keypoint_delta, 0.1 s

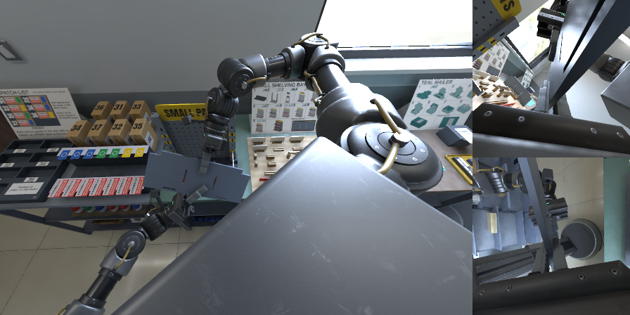R -106 452 263, -31 72 -61, -19 58 79, 8. L -110 507 222, 79 -38 48, 19 -58 -79, 8. Base. Head -41 56. Camera 794, 0 83 56, 100 0 0

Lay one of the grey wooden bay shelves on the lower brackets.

R500500499504487483496513518 L500500500499505506502496494
